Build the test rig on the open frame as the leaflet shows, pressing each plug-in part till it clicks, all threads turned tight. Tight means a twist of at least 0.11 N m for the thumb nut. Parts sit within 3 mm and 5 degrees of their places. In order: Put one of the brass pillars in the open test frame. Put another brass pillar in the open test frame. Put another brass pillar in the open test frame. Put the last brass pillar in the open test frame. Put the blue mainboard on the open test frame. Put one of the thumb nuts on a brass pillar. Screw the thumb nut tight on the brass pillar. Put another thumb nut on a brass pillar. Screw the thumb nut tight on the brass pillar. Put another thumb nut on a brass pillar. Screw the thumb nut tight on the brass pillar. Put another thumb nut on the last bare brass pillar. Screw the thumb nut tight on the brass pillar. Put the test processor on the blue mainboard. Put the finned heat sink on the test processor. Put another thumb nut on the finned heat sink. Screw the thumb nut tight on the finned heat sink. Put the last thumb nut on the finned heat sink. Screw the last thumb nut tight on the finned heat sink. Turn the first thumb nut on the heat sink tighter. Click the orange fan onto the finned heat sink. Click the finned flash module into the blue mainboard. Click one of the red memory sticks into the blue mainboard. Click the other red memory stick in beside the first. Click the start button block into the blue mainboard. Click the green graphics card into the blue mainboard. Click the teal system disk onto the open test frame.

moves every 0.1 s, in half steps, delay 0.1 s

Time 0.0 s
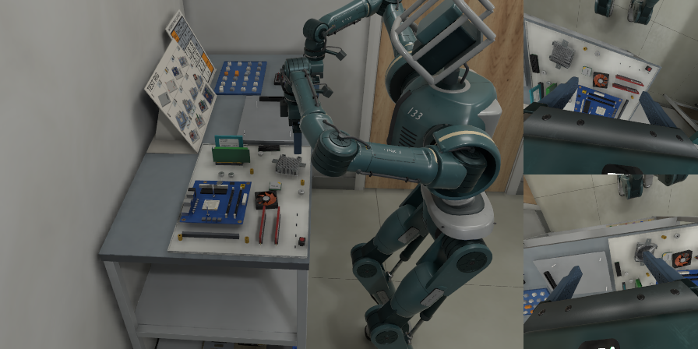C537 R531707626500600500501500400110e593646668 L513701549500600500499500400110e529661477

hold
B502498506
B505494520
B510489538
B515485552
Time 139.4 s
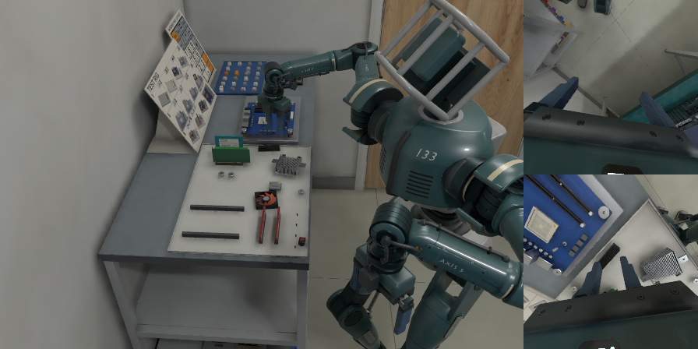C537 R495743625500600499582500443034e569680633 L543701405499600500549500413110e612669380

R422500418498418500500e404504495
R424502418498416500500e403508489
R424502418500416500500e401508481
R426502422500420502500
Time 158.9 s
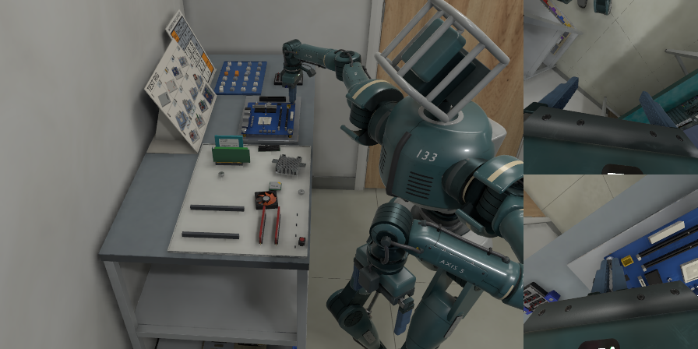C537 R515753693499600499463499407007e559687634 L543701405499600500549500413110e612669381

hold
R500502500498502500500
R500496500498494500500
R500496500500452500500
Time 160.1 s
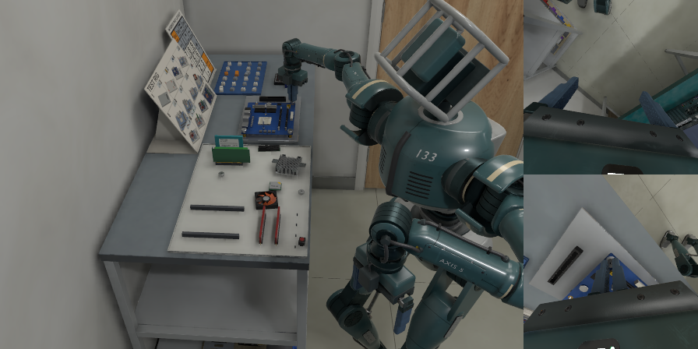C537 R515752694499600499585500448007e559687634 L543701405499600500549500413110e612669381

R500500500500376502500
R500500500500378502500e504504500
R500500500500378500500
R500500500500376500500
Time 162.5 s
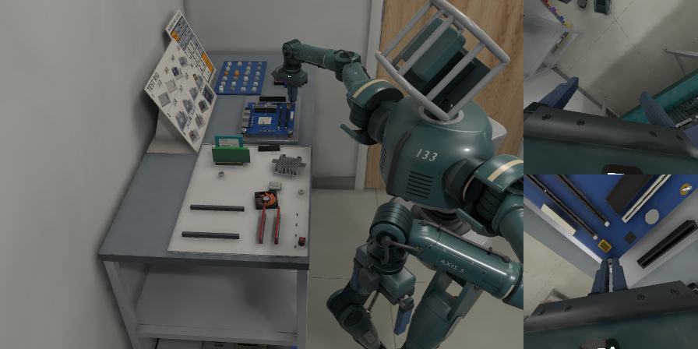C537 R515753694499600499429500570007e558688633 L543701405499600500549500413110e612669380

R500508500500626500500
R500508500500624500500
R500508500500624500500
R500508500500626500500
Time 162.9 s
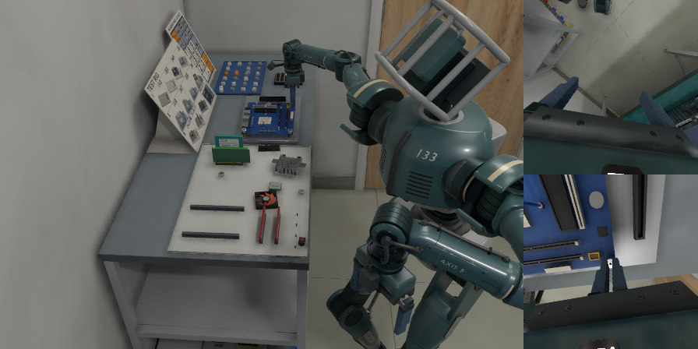C537 R515753694499600499510501599007e559688633 L543701405499600500549500413110e612669380

R500508500498626500500e498506500
R500508500498626500500e498508500
R498508500500626500500e498504502
R498508500500624498500
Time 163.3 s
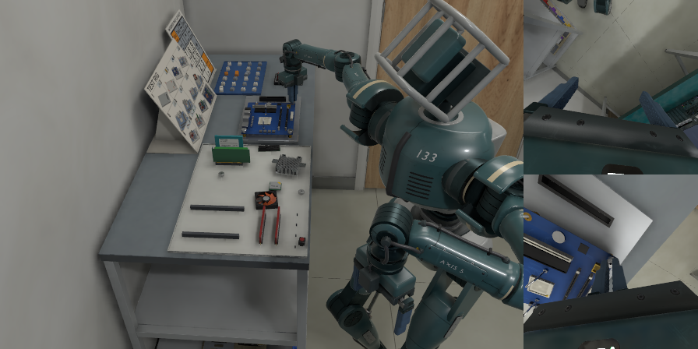C537 R515753694499600499585502553007e559688633 L543701405499600500549500413110e612669381

R500508500500624500500
R500508500500626500500
R500508500500626500500e498506502
R500508500500624500500e498508502
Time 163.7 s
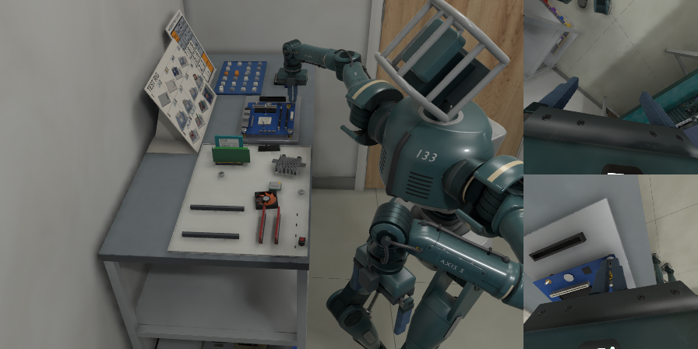C537 R515753693499600499595501467007e559687634 L543701405499600500549500413110e612669381

R500508500500624500500e498504502
R500508500500626500500e498502502
R500506500498626500500e498502500
R500508500498626500500
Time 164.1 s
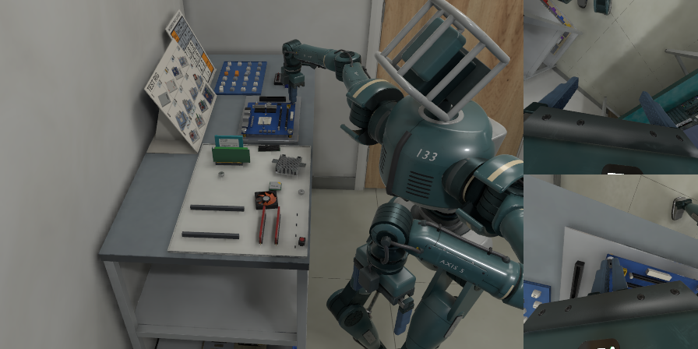C537 R515753693499600499544500410007e559688634 L543701405499600500549500413110e612668380

R500508500500618500500
R500508500500574500500
R500506500500530500500
hold
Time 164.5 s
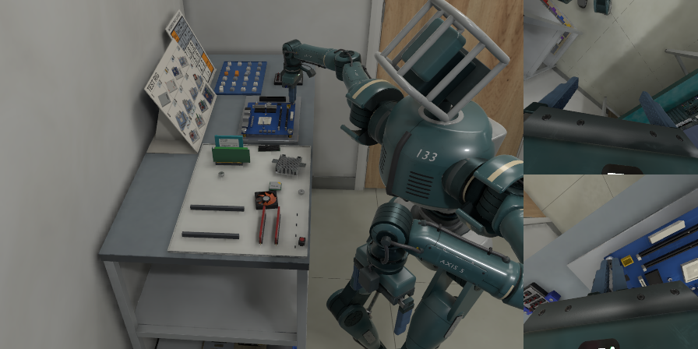C537 R515753693499600499460499408007e559687634 L543701405499600500549500413110e612669380

hold
R500500500
R500496502498494500500
R500494500500454500500
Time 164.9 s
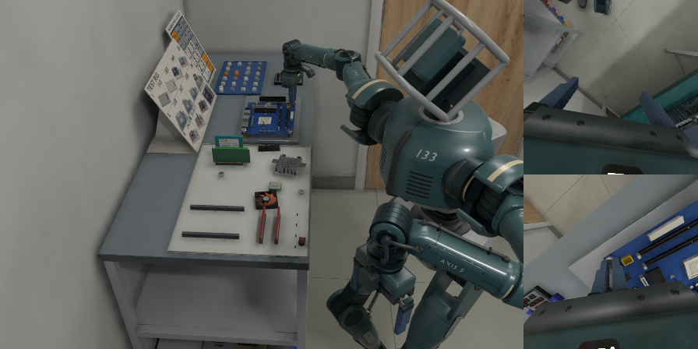C537 R515753693499600499457499410007e559687634 L543701405499600500549500413110e612669380

R500496500500412500500
R500500500500392500500e502506498
R500502500500388500500
R500500500500386500500
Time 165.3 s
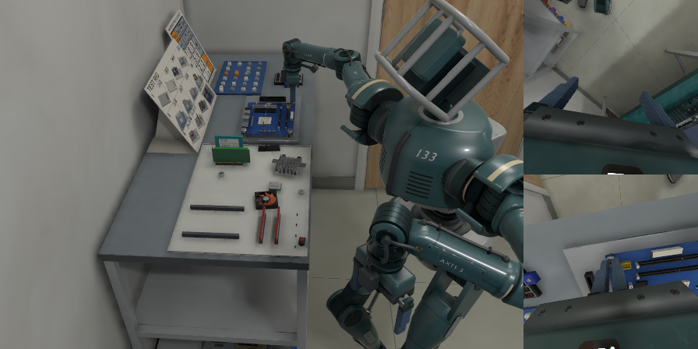C537 R515752694499600499508499400007e559687634 L543701405499600500549500413110e612669381

R500498500500386500500
R500500500500386500500
R500502500500386500500e500506500
R500500500500386500500
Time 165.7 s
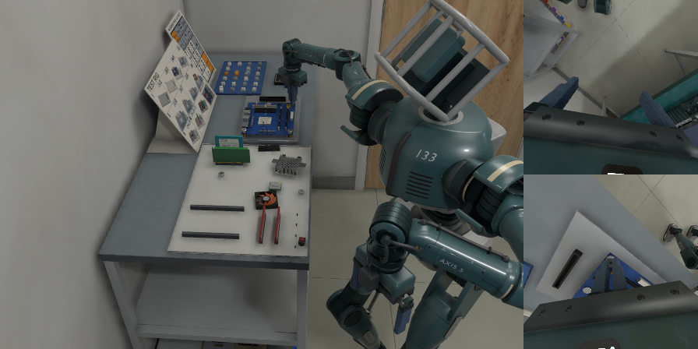C537 R515752694499600499579500439007e559687634 L543701405499600500549500413110e612669381

R500500500500386500500
R500500500500388500500
R500500500500388500500
R500500500500386500500e504506498
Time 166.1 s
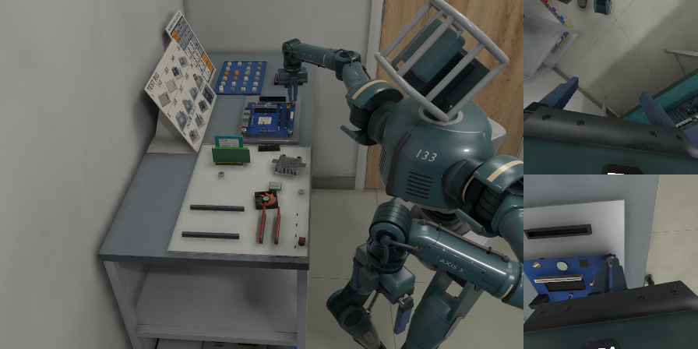C537 R515752694499600499598501517007e559687634 L543701405499600500549500413110e612669381

R500500500500386500500
R500502500498388502500
R500502500500388500500
R500500500500386500500
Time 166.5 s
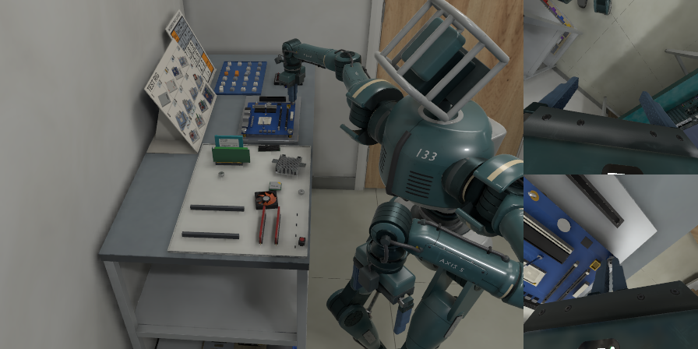C537 R515752694499600499554502584007e559688634 L543701405499600500549500413110e612668380

R500498500500386500500e498504502
R500500500500386500500
R500500500500386500500
R500500500500386500500
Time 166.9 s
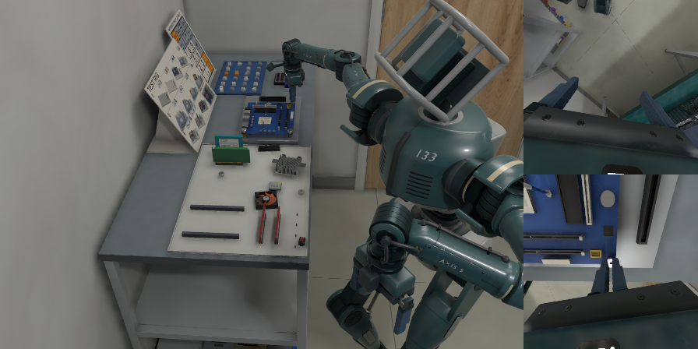C537 R515752693499600499474501597007e559688634 L543701405499600500549500413110e612669381

R500500500500388500500
R500500500500386500500e498506502
R500500500498386500500
R500502500498386500500
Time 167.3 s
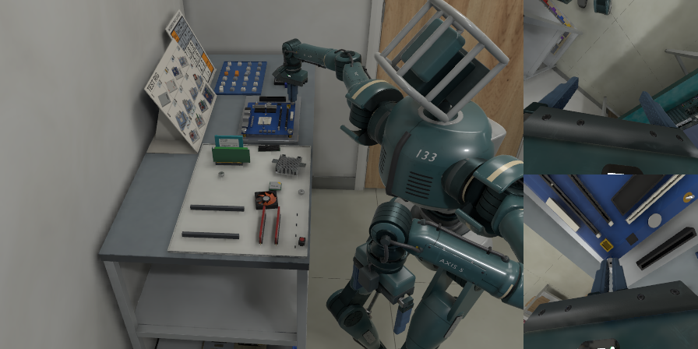C537 R515752694499600499411500546007e559688634 L543701405499600500549500413110e612669381

R500502500500394500500
R500506500500432500500
R500510500500482500500
R500508500500546500500
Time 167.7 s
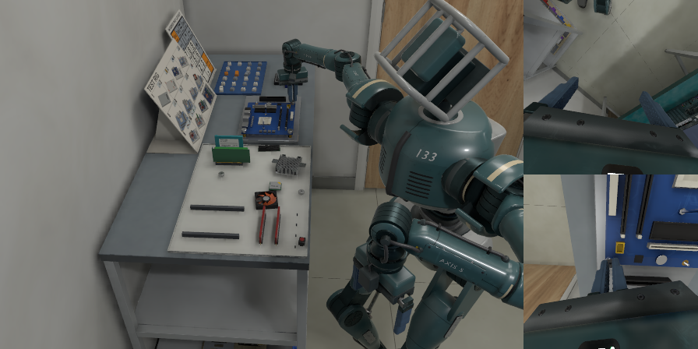C537 R515753694499600499402499478007e559688634 L543701405499600500549500413110e612669381

R500506500500596500500e502508500
R500506500500620500500
R500508500500626500500
R500506500500626500500
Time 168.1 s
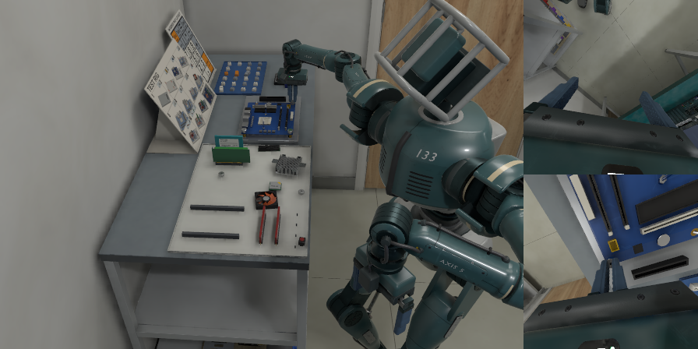C537 R515753694499600499405499532007e559689633 L543701405499600500549500413110e612669380

R500506500500624500500
R500506500500624500500e500506502
R500506500500626500500
R500506500500626500500
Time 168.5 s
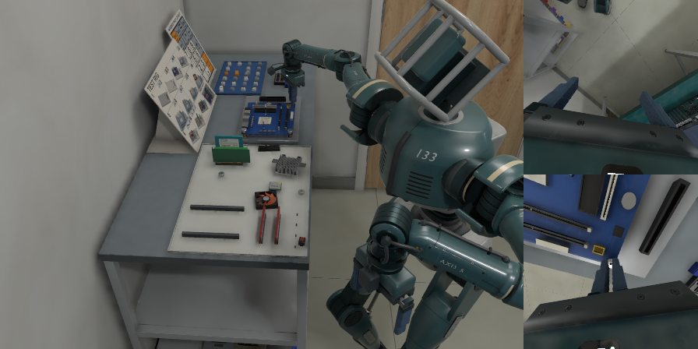C537 R515753693499600499465500594007e559688634 L543701405499600500549500413110e612669381

R500506500500626500500
R500506500500626500500e500506500
R500506500500626500500
R500506500500626500500
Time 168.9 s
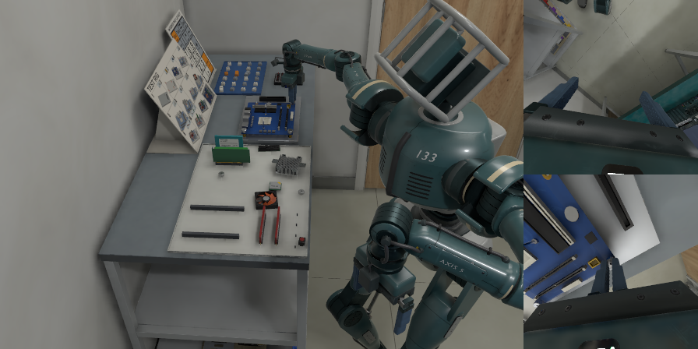C537 R515753693499600499542501591007e559688634 L543701405499600500549500413110e612669381

R500506500500626500500
R500506500498626500500
R500506500498624500500e496506500
R500506500500624500500
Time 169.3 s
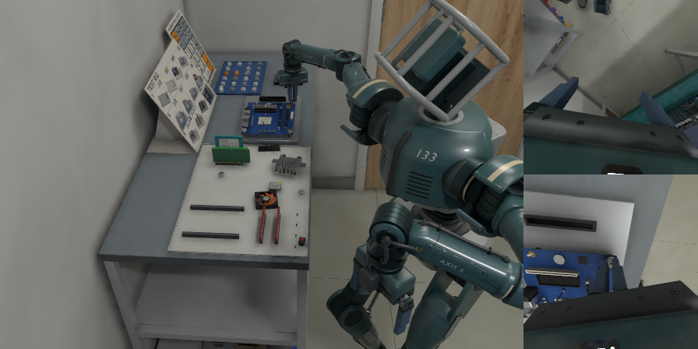C537 R515753694499600499597501523007e559687634 L543701405499600500549500413110e612669381

R500506500500626500500
R500506500500626500500
R500506500498626500500
R500506500498626500500e500506498
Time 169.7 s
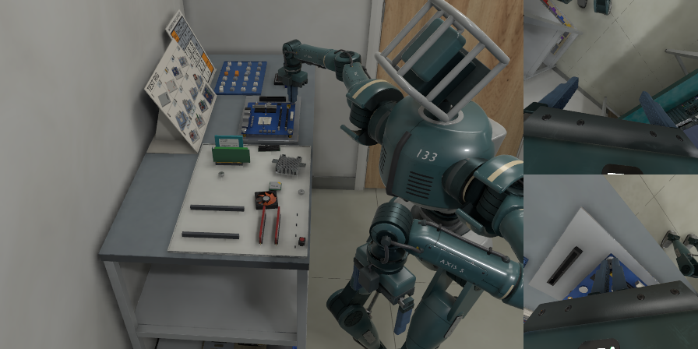C537 R515753694499600499572501430007e559687634 L543701405499600500549500413110e612669381

R500506500500626500500
R500506500500626500500
R500506500498616500500
R500506500498576500500
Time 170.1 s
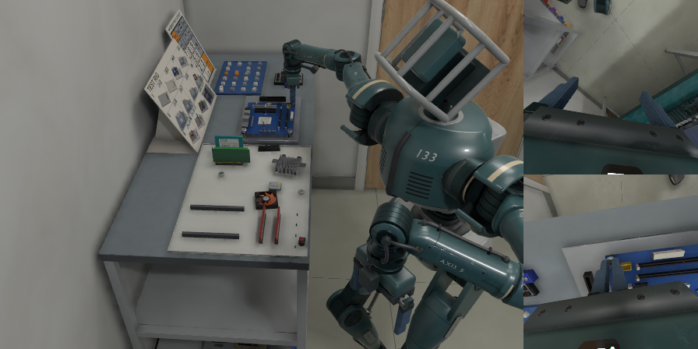C537 R515753694499600500490499401007e559687634 L543701405499600500549500413110e612669381

hold
hold
R500506500500502500500
hold
hold
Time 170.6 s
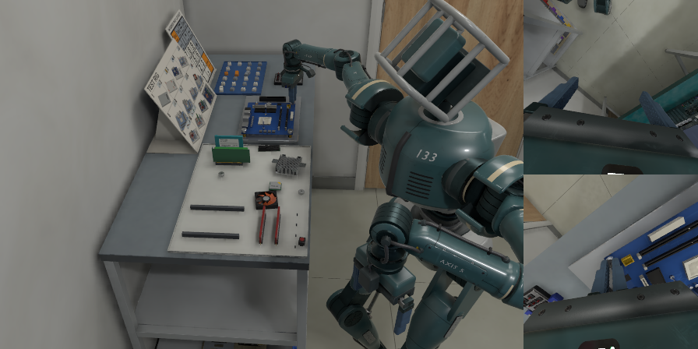C537 R515753694499600499458499409007e559687634 L543701405499600500549500413110e612669381

R500502500
R500496500500494500500
R500496500500454500500
R500496500500408500500e500508500
R500500500500386500500
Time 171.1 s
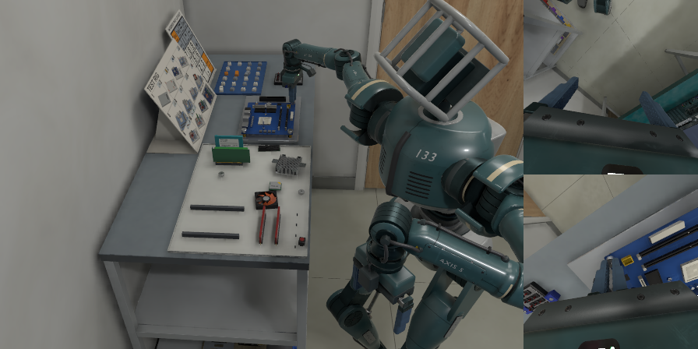C537 R515753694499600499471499404007e559686634 L543701405499600500549500413110e612669381

R500500500500382500500
R500500500500380500500
R500500500500380500500
R500500500500382500500
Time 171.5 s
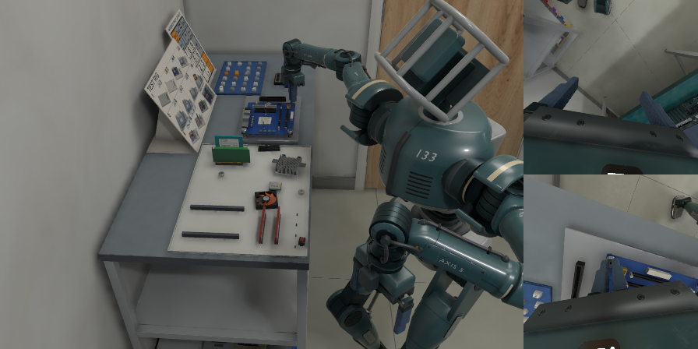C537 R515752694499600499553500415007e559687634 L543701405499600500549500413110e612669381

R500500500500382500500e500506500
R500500500500380500500
R500500500500380500500
R500500500500382500500
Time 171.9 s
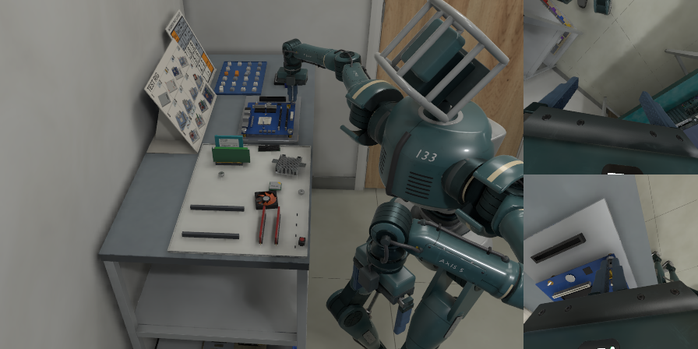C537 R515752694499600499599501486007e559688634 L543701405499600500549500413110e612669381

R498500500500382500500
R500500500500380500500e500506500
R500500500500380500500
R500502500500380502500
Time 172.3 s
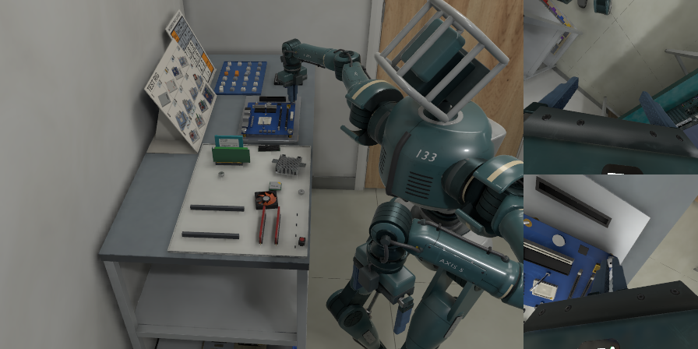C537 R515752694500600499575501566007e559688634 L543701405499600500549500413110e612669381

R500502500500382500500
R502500500500382500500
R500500500500380500500e498506502
R500500500500380500500
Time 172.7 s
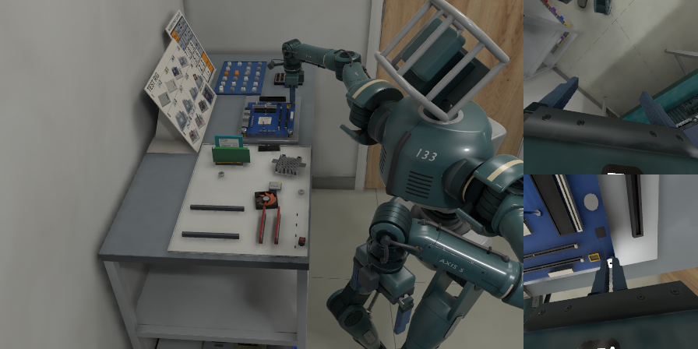C537 R515752694499600499497501600007e559687634 L543701405499600500549500413110e612669380

R500500500500380500500
R500500500500382500500
R500502500498390500500
R500506500500430500500
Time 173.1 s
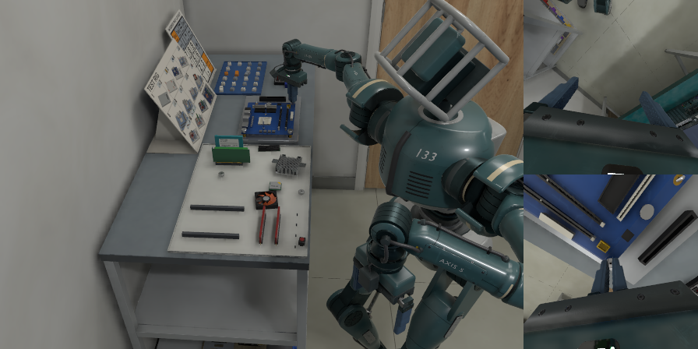C537 R515752694499600499421500562007e559688634 L543701405499600500549500413110e612669380

R500510500500480500500
R500508500500544500500e498510500
R500508500500594500500e498510502
R500508500500616500500e500506502
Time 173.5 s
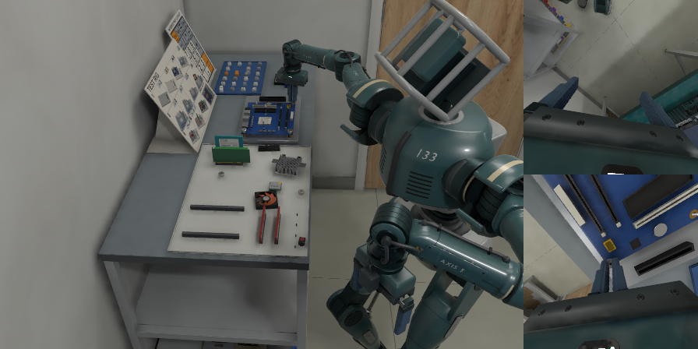C537 R515753694499600499412499547007e558688633 L543701405499600500549500413110e612669381

R500508500500622500500e498504502
R500508500500622500500
R500508500500622500500
R500508500500622500500
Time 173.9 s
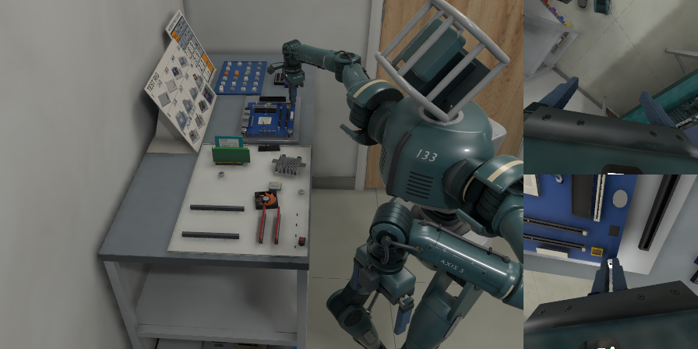C537 R515753694499600499477500597007e559688633 L543701405499600500549500413110e612669381

R500508500500620500500
R500508500500622500500e502508500
R500508500500622500500
R500508500500622500500
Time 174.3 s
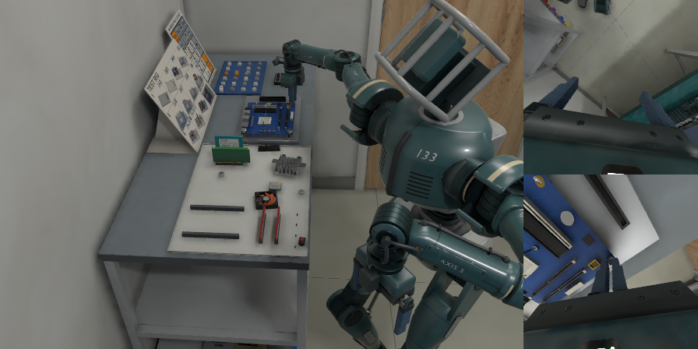C537 R515753694499600499559501580007e559688633 L543701405499600500549500413110e612669381

R500508500498622500500
R500508500498622500500
R500508500500622500500
R500514500500620498500e500508498
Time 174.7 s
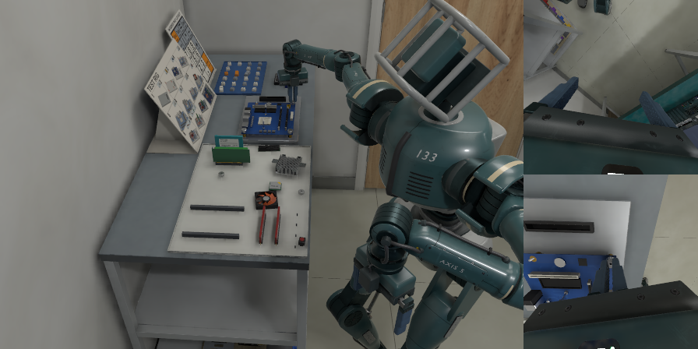C537 R515753694499600499600501506007e558688634 L543701405499600500549500413110e612669381

R500520500500620500500e498514500
R500526500500622500500e498514500
R500530500498622500500e496512500
R500532502498622500500e496512500
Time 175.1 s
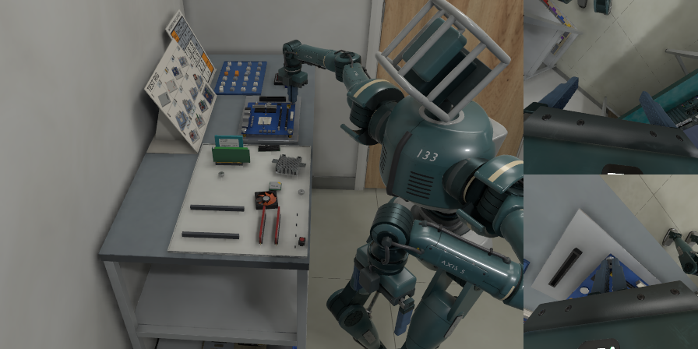C537 R515753693499600500569501428007e558688633 L544701404499600500549501413110e612668380

R500532502498622498500e496512498
R500532502498622498500
R498532502500616500500
R498532502500574500500
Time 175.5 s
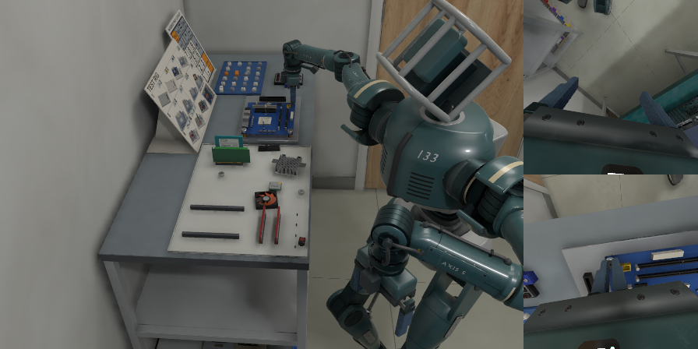C537 R515753693499600499490499401007e557688633 L544701404499600500549501413110e612669380

R496532504500530500500
R496532504
R496532504500504500500
R496530504
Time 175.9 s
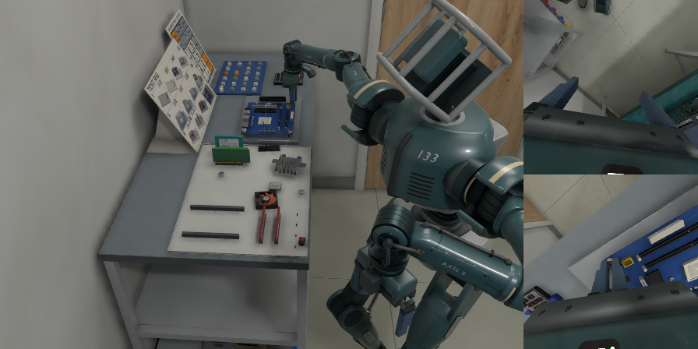C537 R516753693499600499459499409007e558688633 L544701404499600500549501413110e612669380

R496520504
R494506502
R494478500500500500500
R492450496500496500526
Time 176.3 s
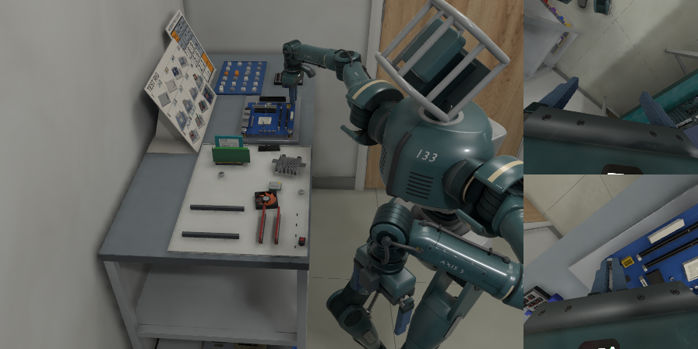C537 R515753693499600499459499409007e559687634 L543701405499600500549500413110e612669380

R489438481500482500500
R478450463500464500500e526480501
R465472444500442500500
R454490428500428500500
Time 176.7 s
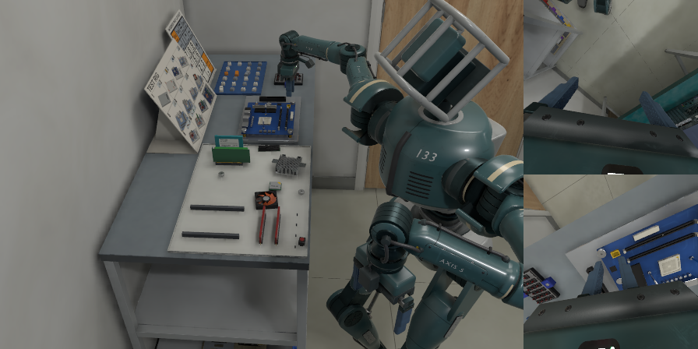C537 R512742688499600499477499403032e562682634 L543701405499600500549500413110e612669381

R445498411500424500500
R439500399498424500500e506500500
R436500397498420498500e492506500
R436500397500414500500
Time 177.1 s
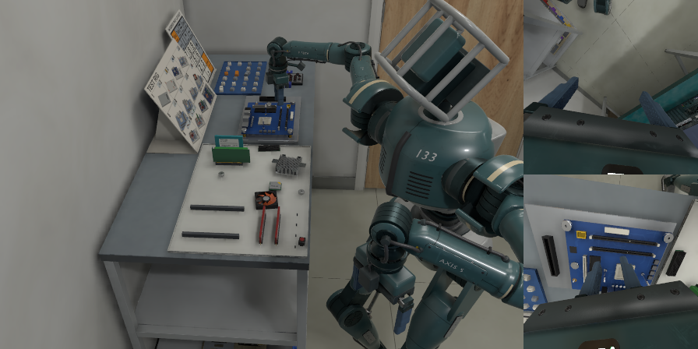C537 R500741669500600499533499405033e566680634 L543701405499600500549500413110e612669381

R434500395500410500500
R434502393498408500500
R434502395498410500500e456508500
R434502397498410500500e450510497
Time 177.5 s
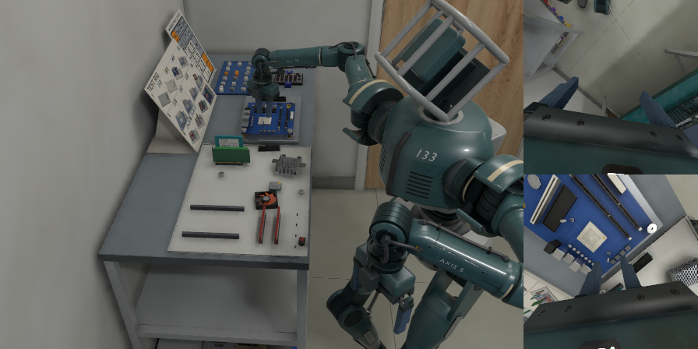C537 R488741649500600500580500439033e561680634 L543701405499600500549500413110e612669381

R434500395500410500500e438504493
R436500395500410500500e433504491
R434500393498408500500
R434500393498408500500
